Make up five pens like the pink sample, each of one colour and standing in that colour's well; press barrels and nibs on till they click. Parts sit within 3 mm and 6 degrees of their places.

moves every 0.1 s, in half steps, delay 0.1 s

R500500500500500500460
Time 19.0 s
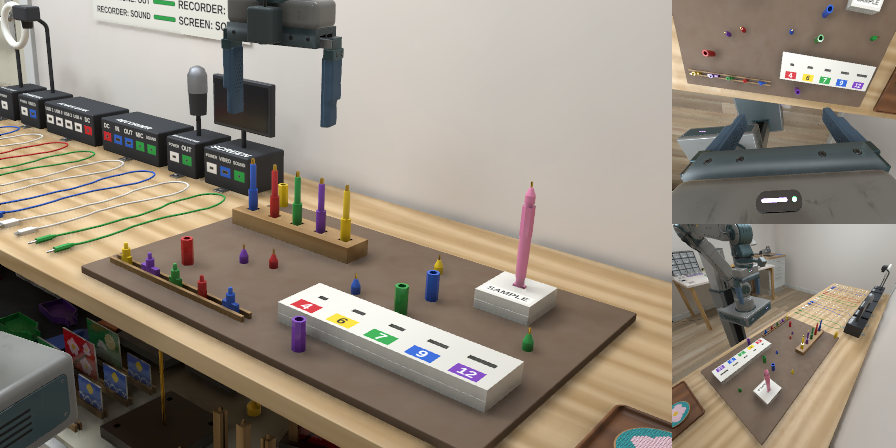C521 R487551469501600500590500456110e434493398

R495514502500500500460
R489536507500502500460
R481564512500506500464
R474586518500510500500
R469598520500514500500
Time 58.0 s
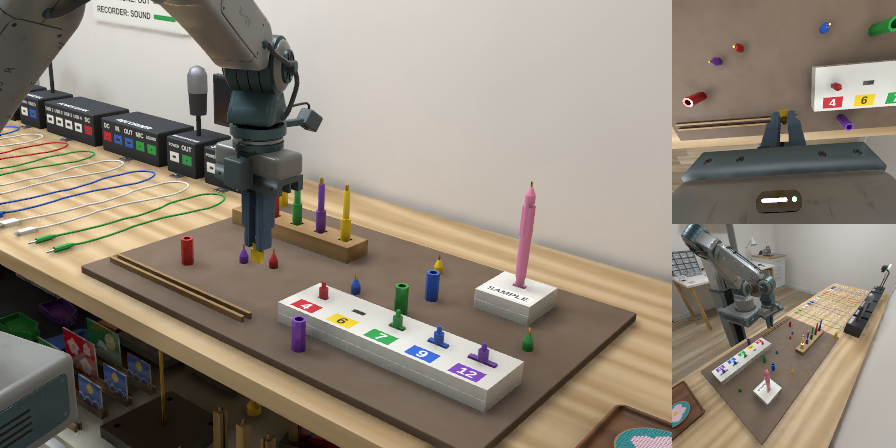C521 R484598485500600500577500437010e453502411

R597498447
R594508450
R587518456
R566524465
R544524478
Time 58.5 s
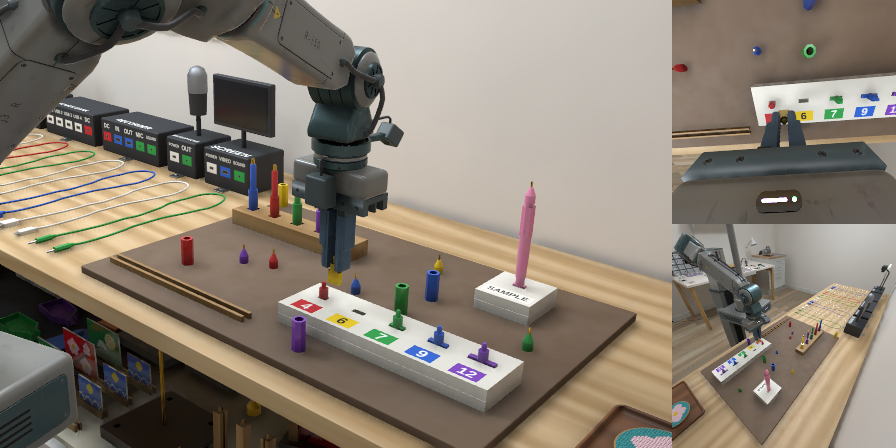C521 R508600472499600500577501437010e460511404

R521514489
hold
hold
hold
hold
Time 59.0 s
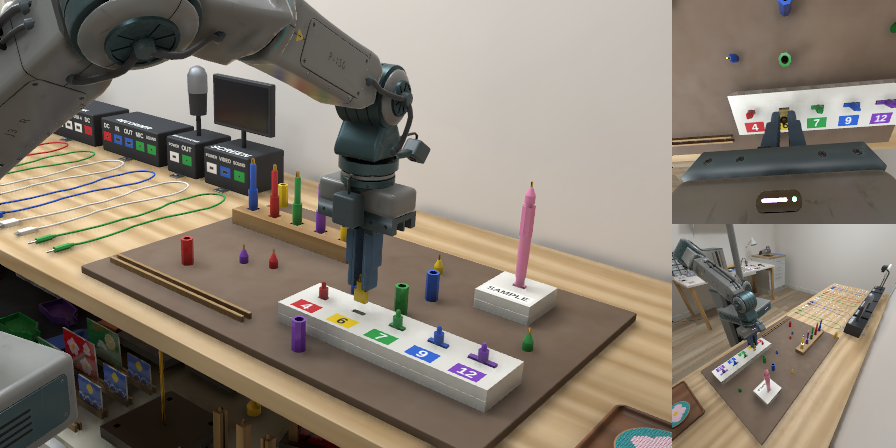C521 R512602470500600500577500437010e462513404

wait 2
R500502500
R499506497
R497510497
R497510497
R498510499
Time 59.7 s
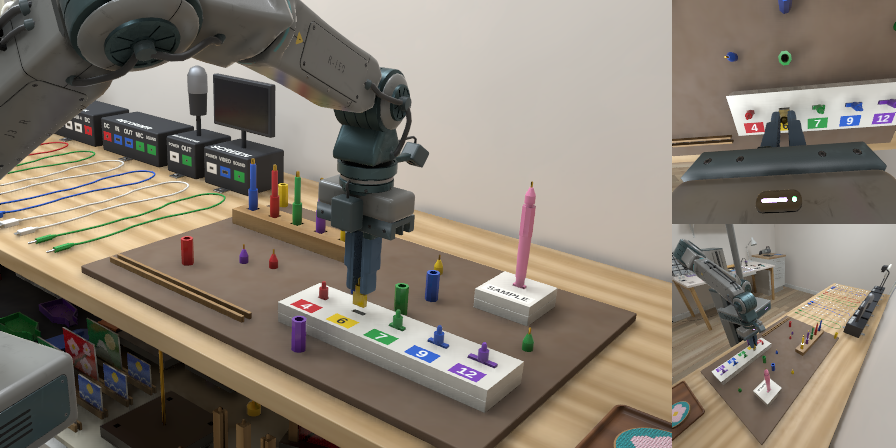C521 R512604469500600500577500437010e462513404

R500512500
R500512500
R500512500
R500512500
R499512502
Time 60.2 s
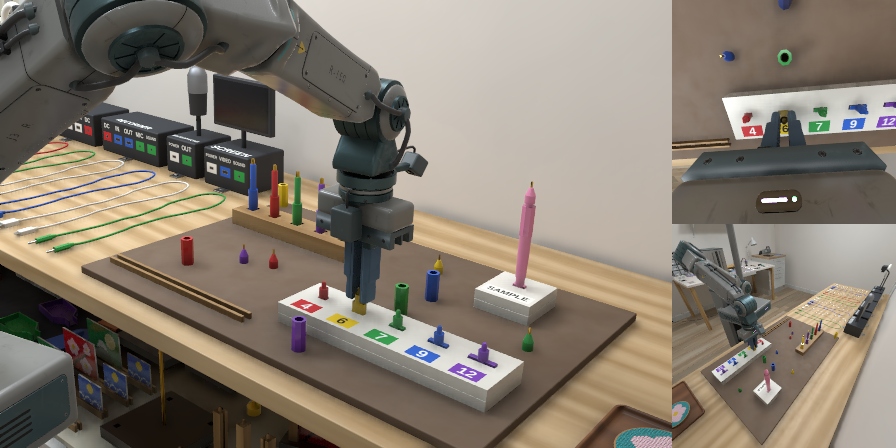C521 R512607469500600500577500437010e463514404

R499512502
R500510500
R500506500
hold
hold
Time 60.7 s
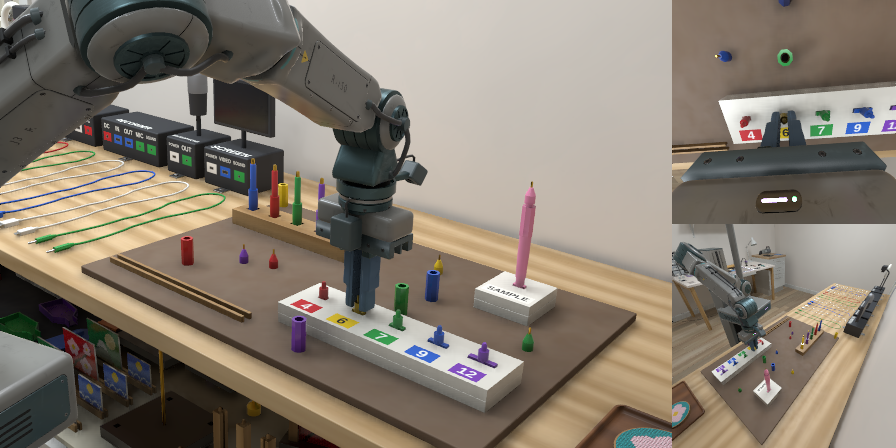C521 R512609469500600500577500437010e464515404

R500500500500500500524
hold
hold
hold
R500496500
R499478502
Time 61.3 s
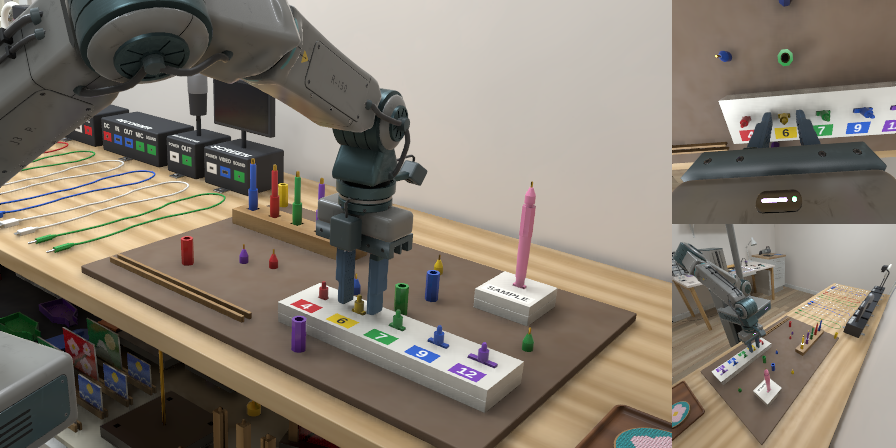C521 R512609469500600500577500437034e464515404

R500456506
R498440527
R497436554
R496446580
R495460592
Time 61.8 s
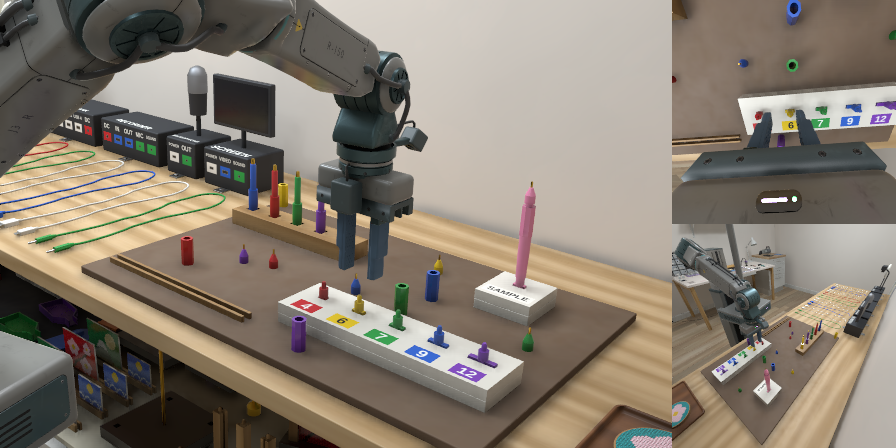C521 R511596477500600500577500437034e462511410

R496470597
R496470597
R496470597
R495470599
R495470599
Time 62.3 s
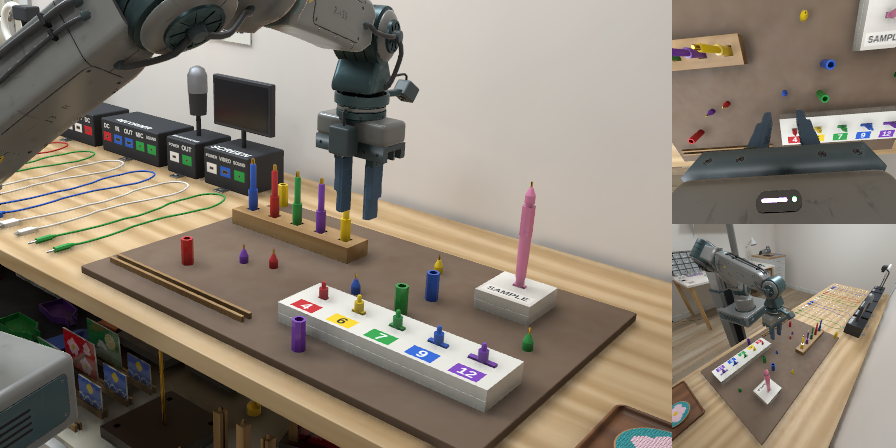C521 R510588503500600500577500437034e467514430

R496474597
R496488597
R496500590
R497508571
R498510546
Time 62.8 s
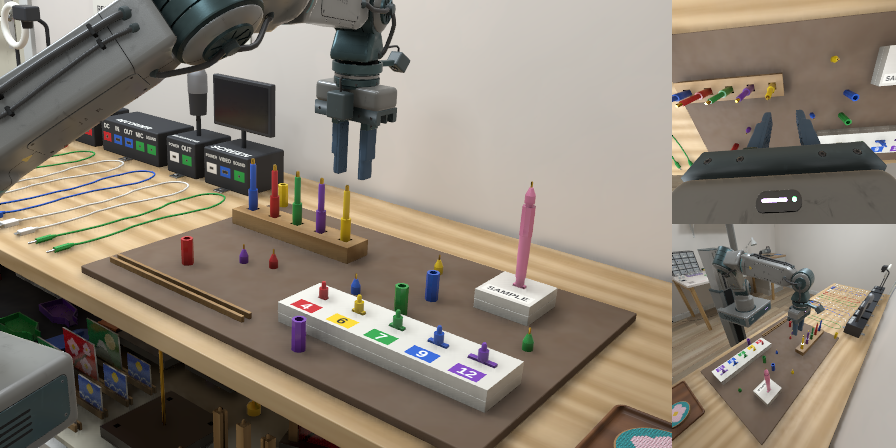C521 R509584528500600500577500436034e469520450

R500506523
hold
R500500500
hold
hold
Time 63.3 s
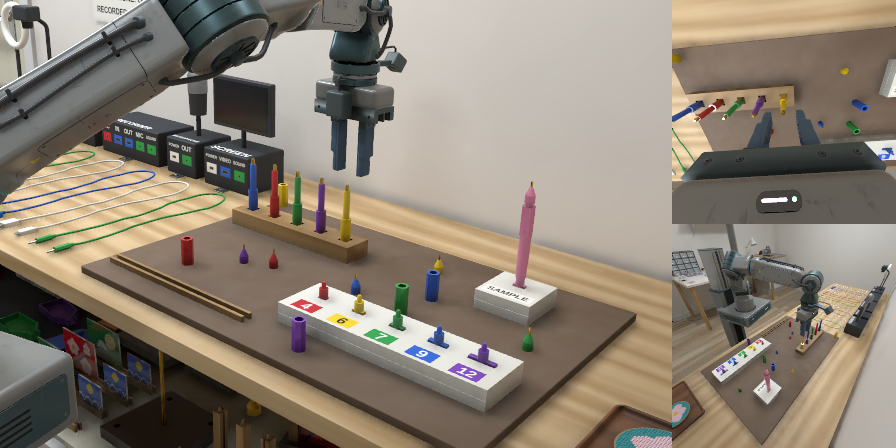C521 R509585532500600500577500436034e470522453

R496506499
R495516496
R495534496
R496548499
R498556499
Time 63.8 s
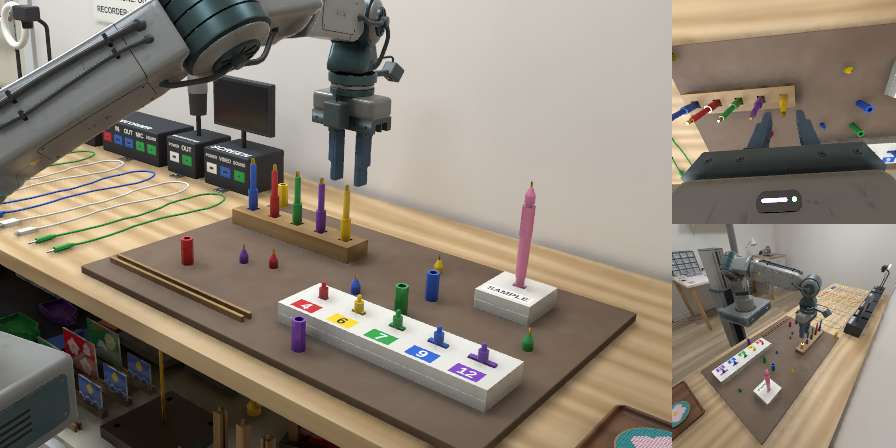C521 R508592531500600500577500436034e471523452

R498554499
R498544499
R500530500
R500516500
R500508500
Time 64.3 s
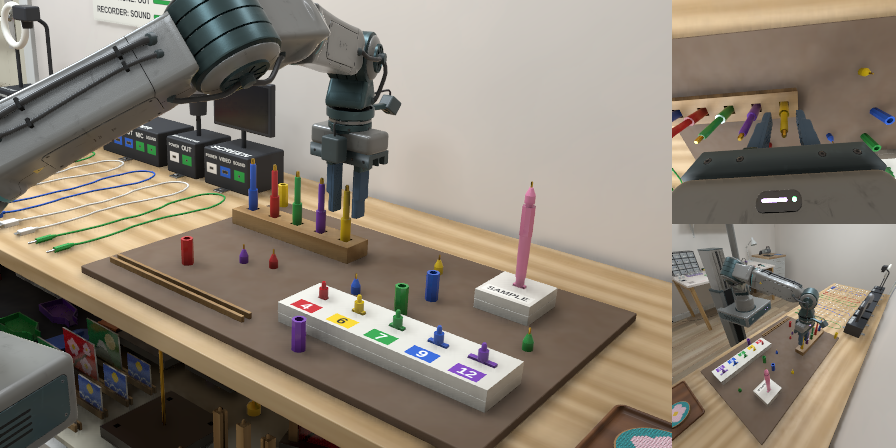C521 R507602531500600500577500436034e473527452

R500504500
hold
R500500500500500500466
hold
hold
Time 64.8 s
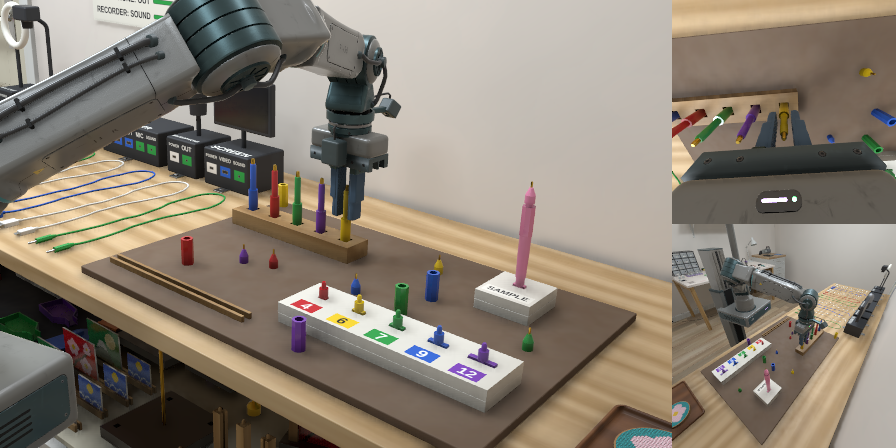C521 R507602531500600500577500437009e473527452

hold
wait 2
R500476500
R500450500
R500420496
R501408485
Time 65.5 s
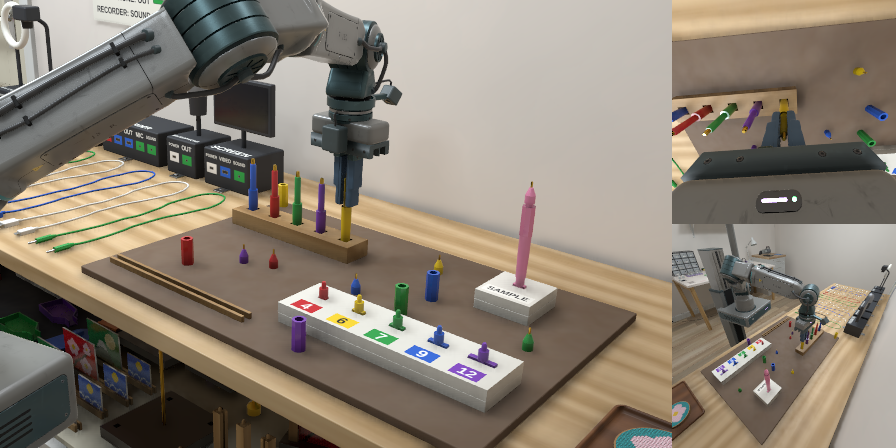C521 R507593531500600500577500436009e471524451

R504424455
R506456421
R508482398e485460415
R510496395e481464414
R508502392
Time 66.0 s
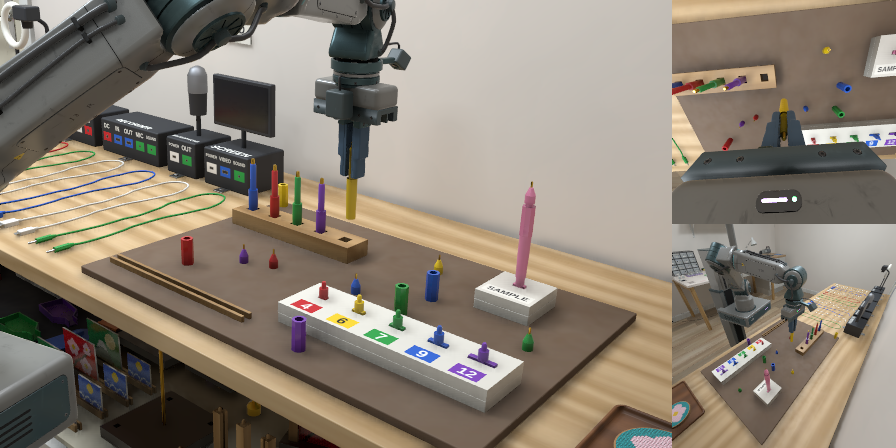C521 R509582511500600500577500436009e467513434

R508504392
R508504392
R510504395
R509508397
R509514403
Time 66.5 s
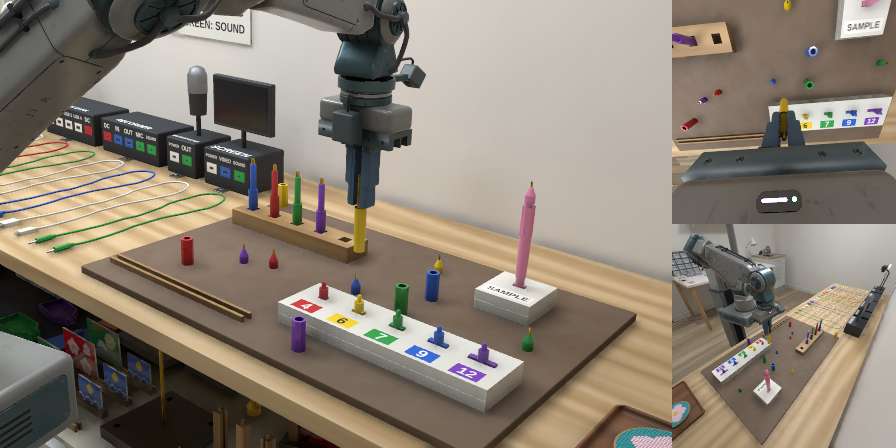C521 R512583483500600500577500437009e460508413

R507516424
R504512450
R501508475
hold
hold
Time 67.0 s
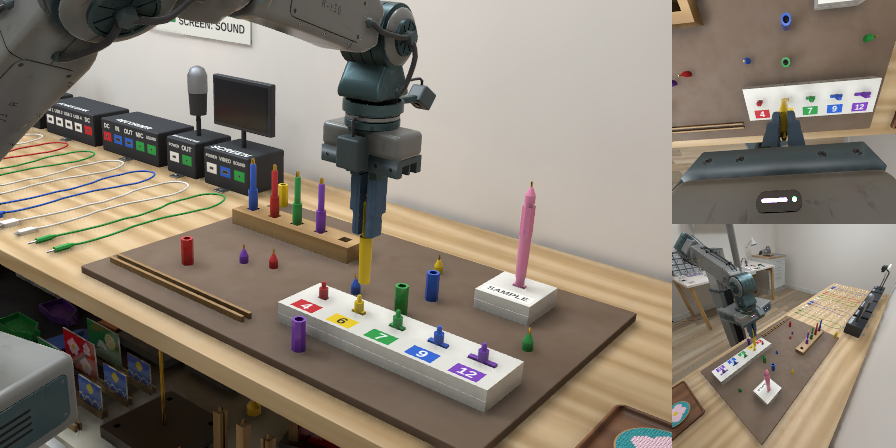C521 R513586471500600500577500437009e457508405

hold
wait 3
R498500499
R498502495
R495506492
R495508492
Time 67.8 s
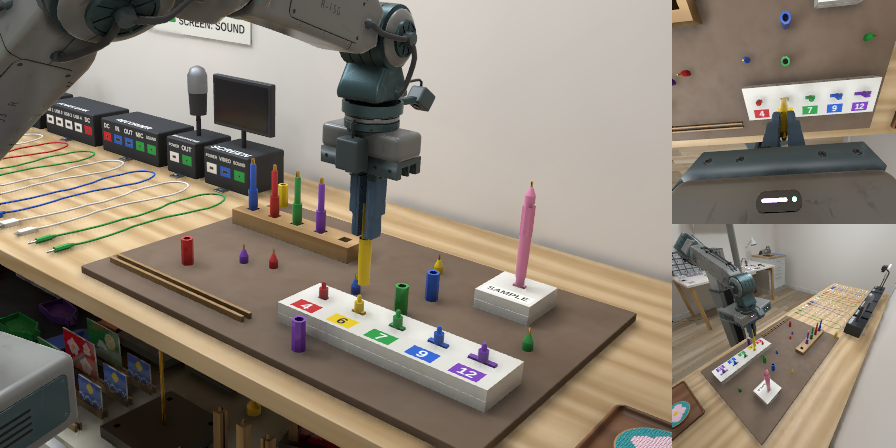C521 R512587470500600500577500437009e457508404

R494506493
R497506497
R497508497
R499512497
R500512500
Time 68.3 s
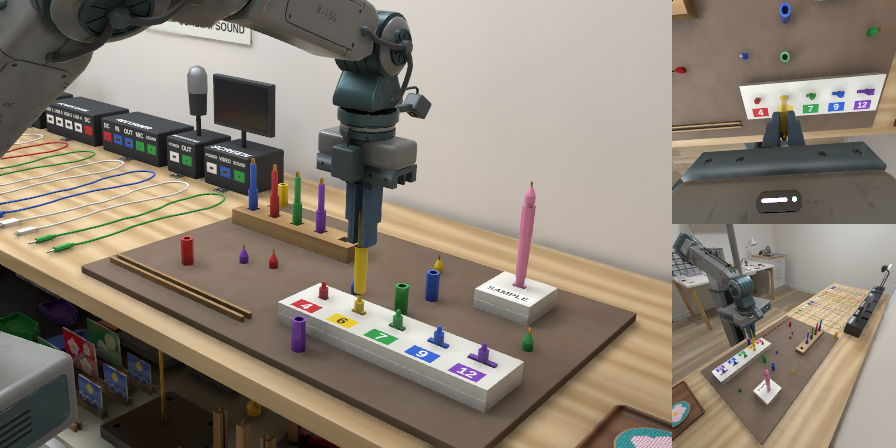C521 R511589469500600500577500437009e457508403

R499512502
hold
hold
R500512500
R500520500
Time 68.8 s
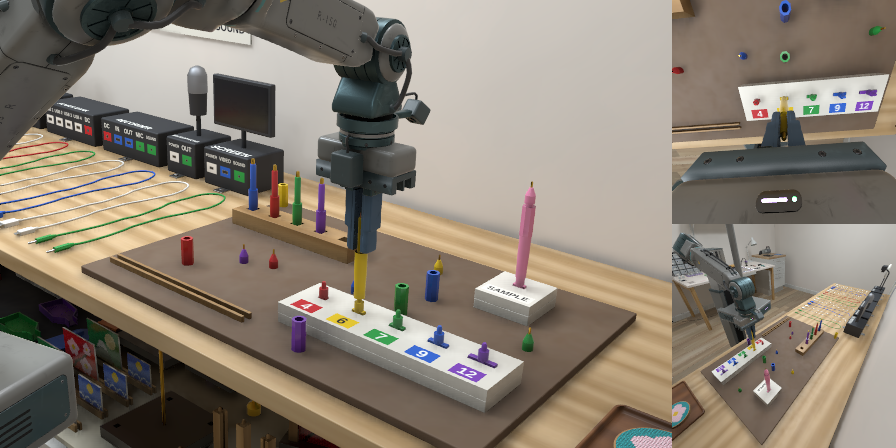C521 R511590469500600500577500437009e457508403

R501526498
R501528498
hold
hold
R501512498
R501506498
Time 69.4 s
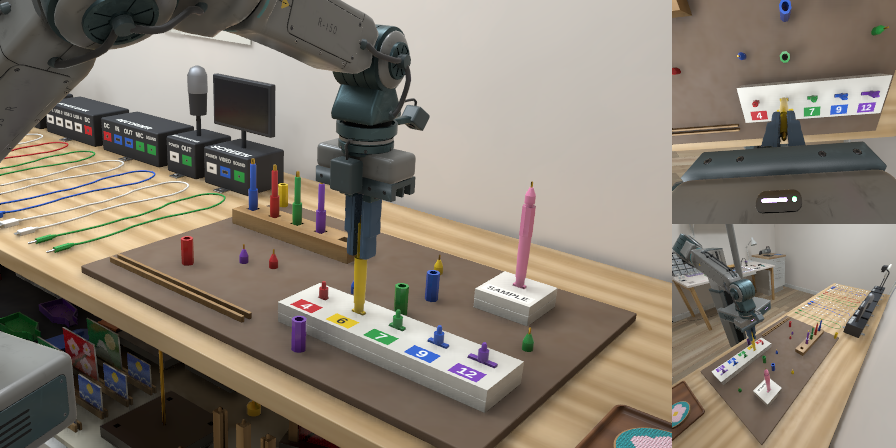C521 R511592469501600500577500437009e458509403

R500504500
R500504500500500500525
hold
hold
hold
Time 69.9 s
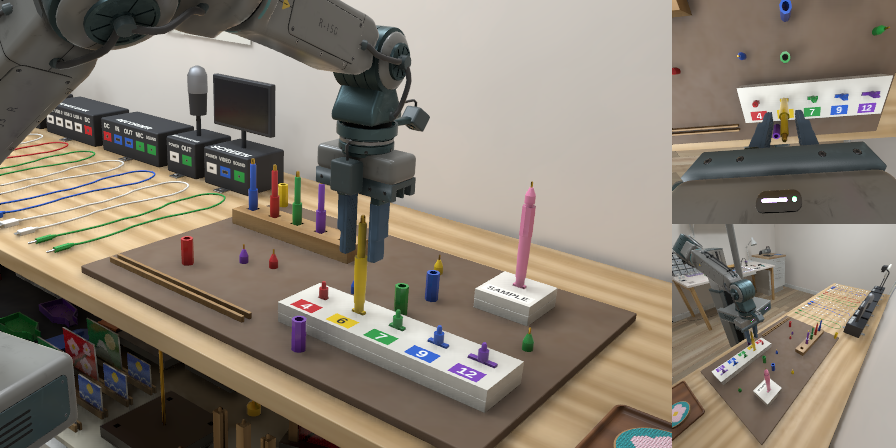C521 R512592469500600500577500437034e458509403

R498494499
R500474500
R500450500
R499422504
R498408512
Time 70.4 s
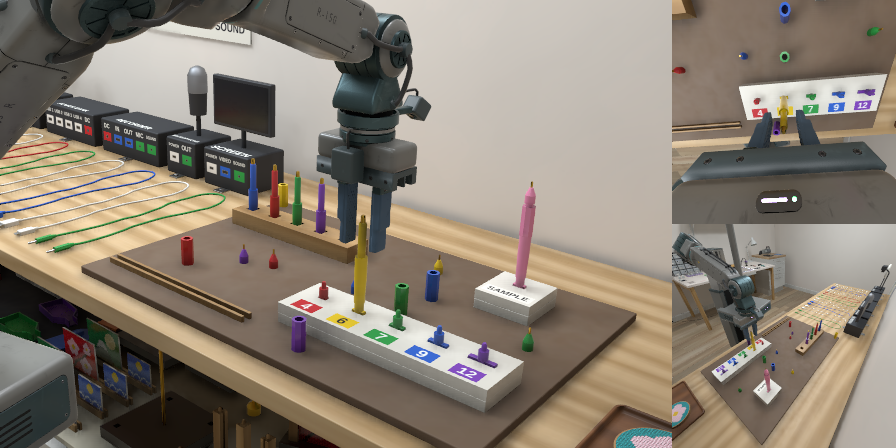C521 R511585469500600500577500437034e455506403

R492428544
R486464578
R482498600
R480516604
R480524604
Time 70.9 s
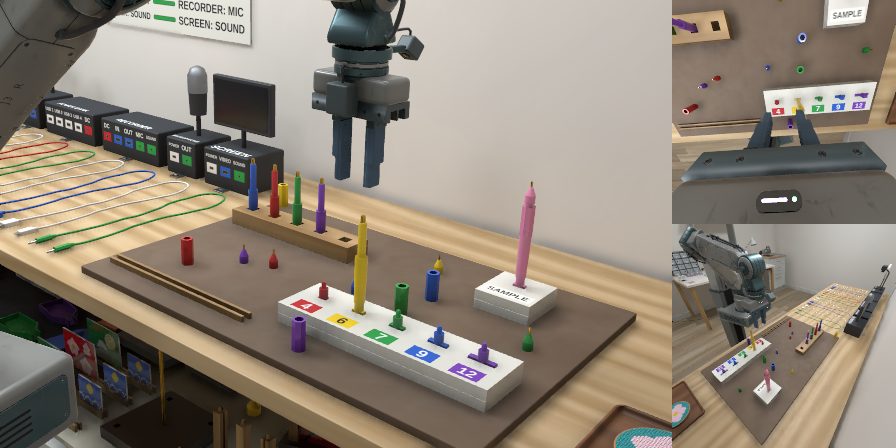C521 R508574486500600500577500437034e458505416

R480526606
R480526606
R480524606
R480524604
R480526604
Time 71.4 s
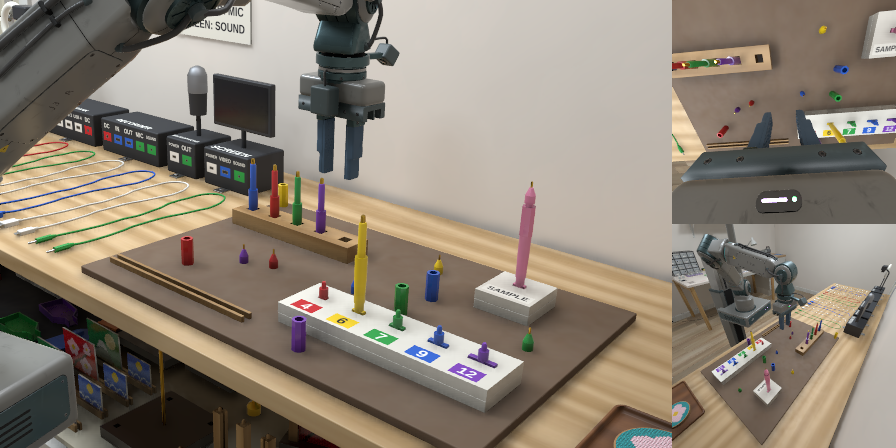C521 R503580514500600500577500437034e465511437

R481526602
R481526595
R485520575
R489514551
R497506525
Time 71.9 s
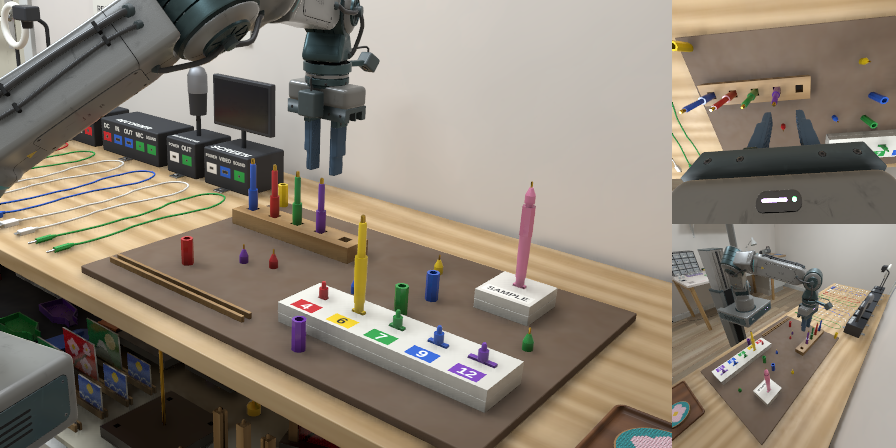C521 R498587537500600500577500437034e467520456

hold
R500500500
hold
R500502500
R500516500
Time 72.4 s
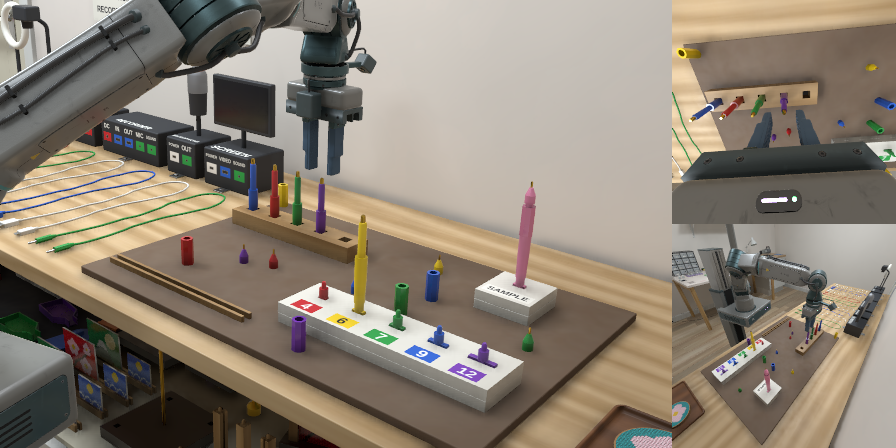C521 R498587539500600500577500437034e467520457

R500534500
R500548500
R500554500
R500548500
R500536500
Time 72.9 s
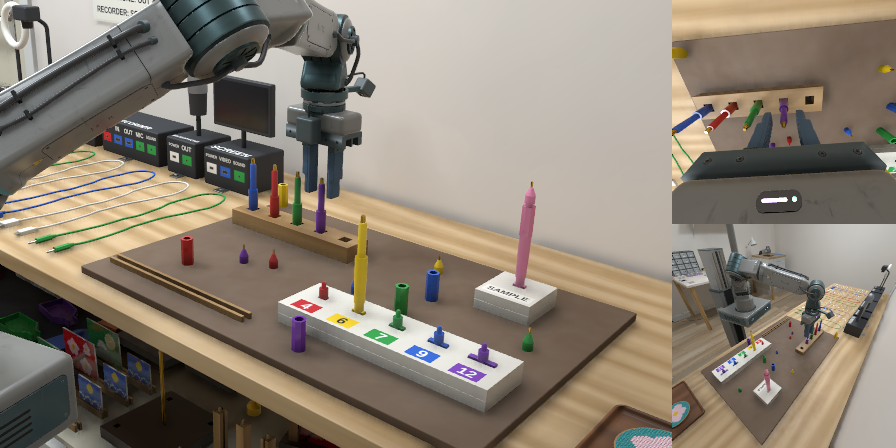C521 R498599539500600500577500437034e470524457

R500524500
R500514500
hold
R500500500
R500500500500500500466
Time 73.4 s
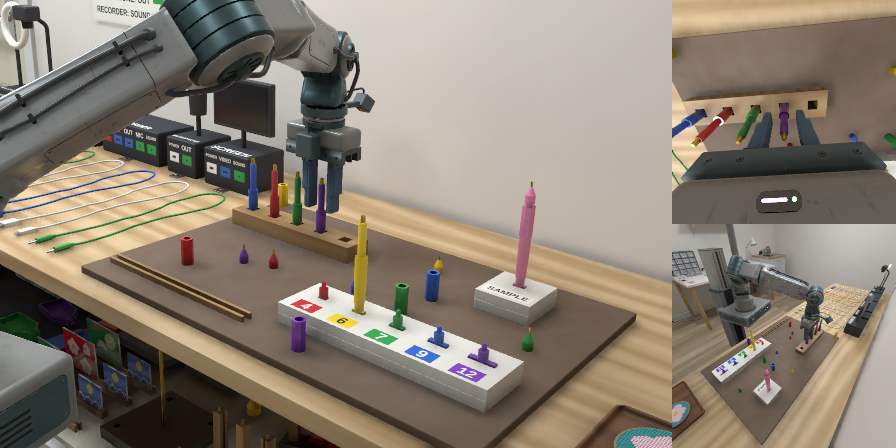C521 R498602540500600500577500437034e471526457

hold
hold
R500498500
hold
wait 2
R500476500
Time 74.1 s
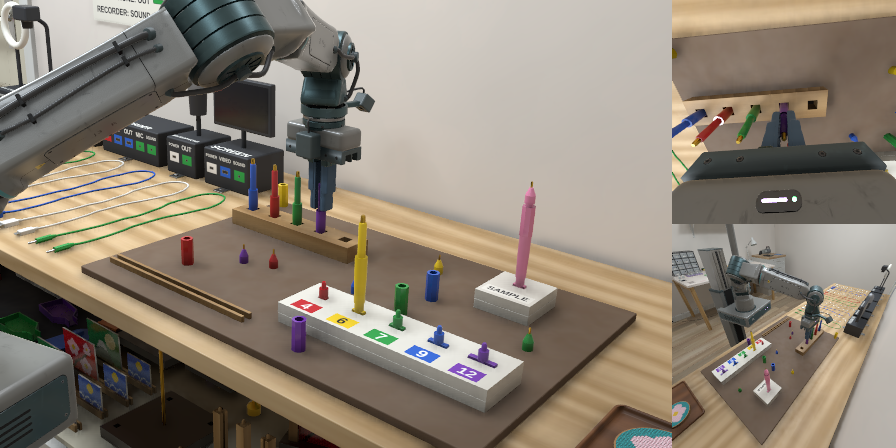C521 R498602540500600500577500437009e471526457

R501448498
R501418496
R504408489
R519424460e485462471
R536454428
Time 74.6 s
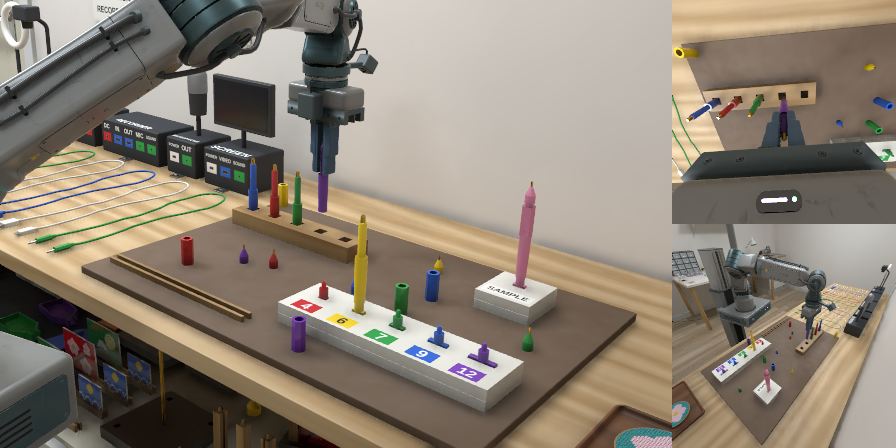C521 R499584536500600500577500437009e467518454

R547482409
R549496405
R549502403
R548502401
R547502402
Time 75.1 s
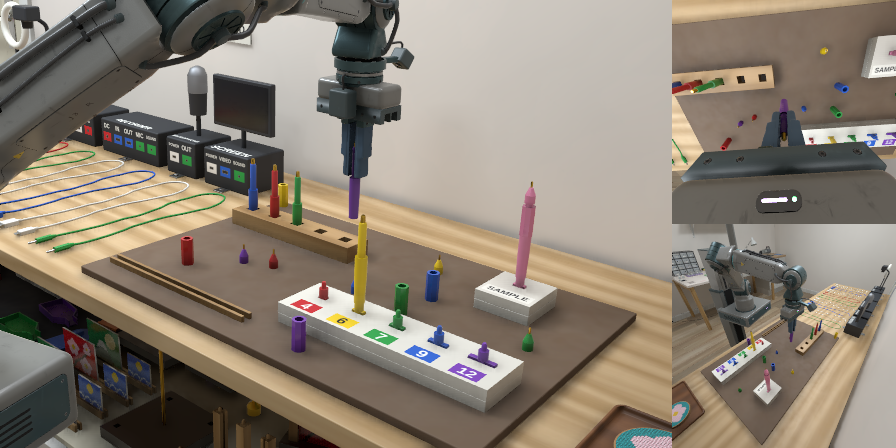C521 R512582511500600500577500437009e468514435

R549502403
R549502403
R549502403
R547502402
R547502402
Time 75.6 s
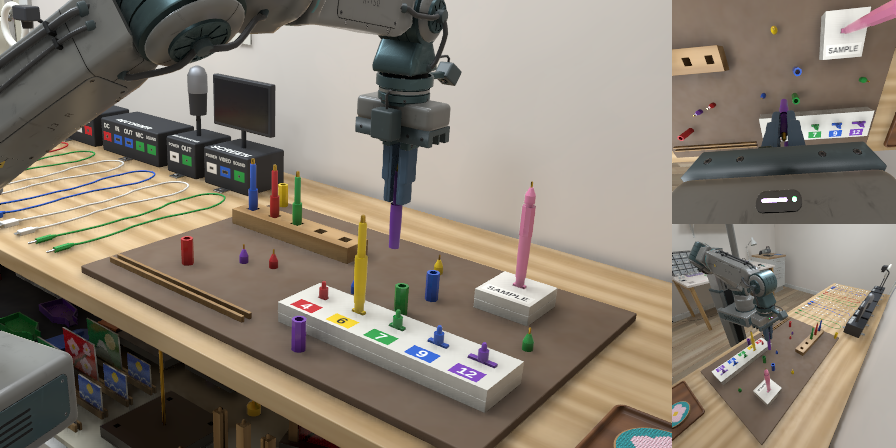C521 R525582485500600500577500437009e467515419

R549502403
R549502403
R549502403
R549502403
R548508407
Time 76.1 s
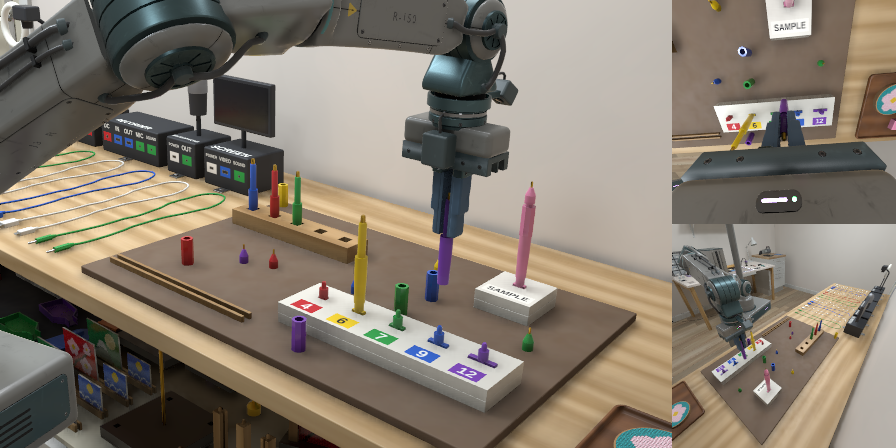C521 R539583459500600500577500437009e467519407

R544514412
R535516430
R524514453
R513508477
R503502493
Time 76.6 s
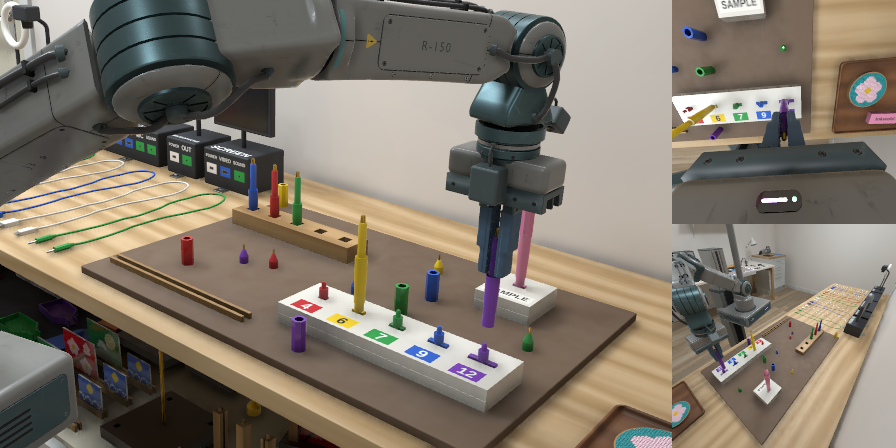C521 R547586443500600500577500437009e469524401

hold
hold
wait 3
R498500499
R495502496
R495504492e493494495
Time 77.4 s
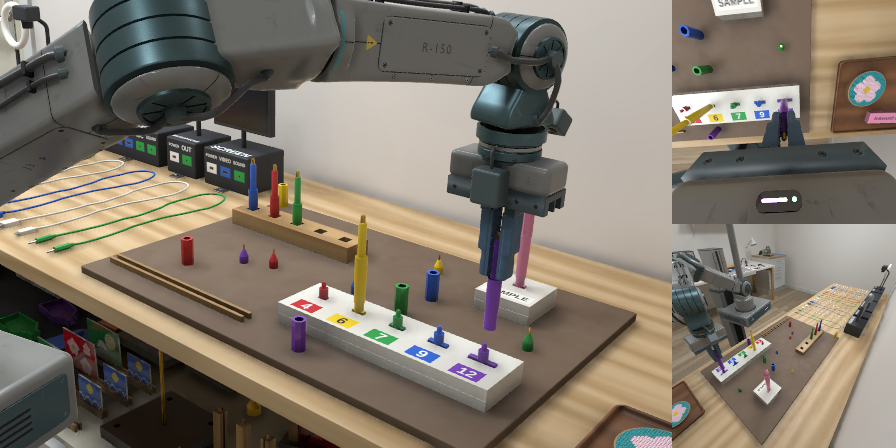C521 R546586443500600500577500437009e468523401

R495506492e495494496
R496506492
R496508494
R497510497
R498510499
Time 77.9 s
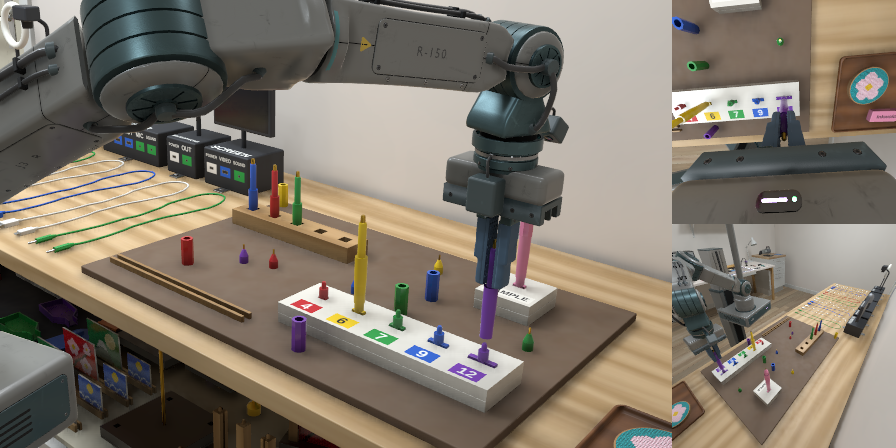C521 R545588441500600500577500437009e467523399

R500510500
R500510500
R500510500
hold
hold
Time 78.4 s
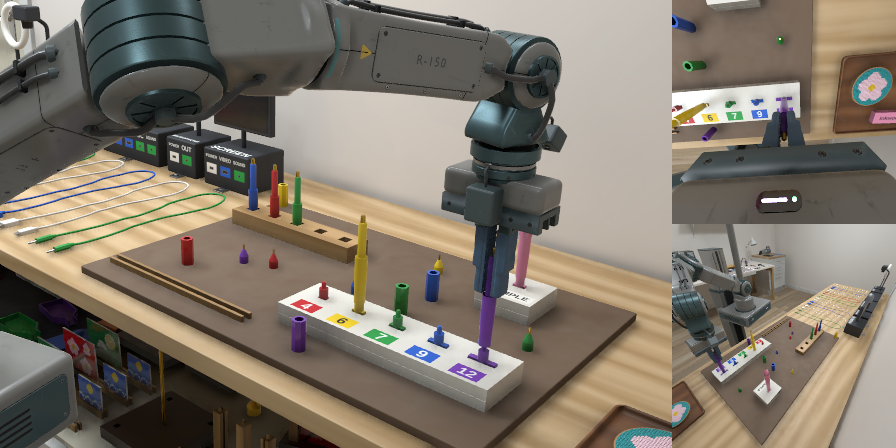C521 R545590441500600500577500437009e468523399

hold
R500512500
R500518500
R498524499
R498528499
R500526500
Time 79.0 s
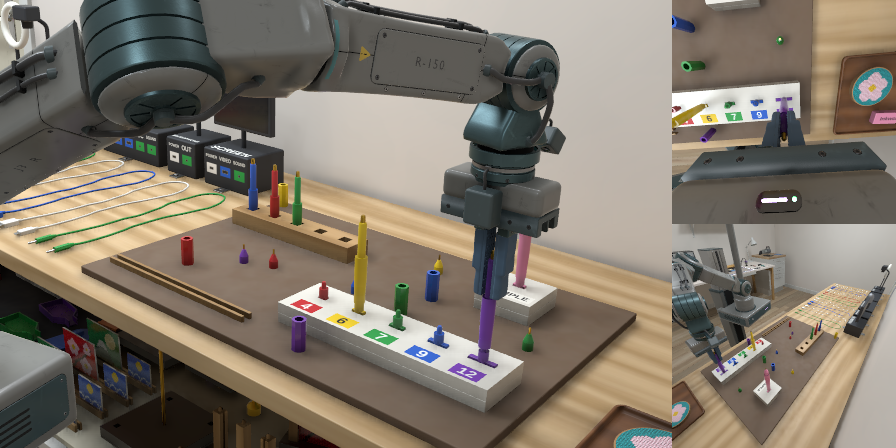C521 R545591441501600500577499437009e468524399

hold
hold
hold
R500512500
R500508500
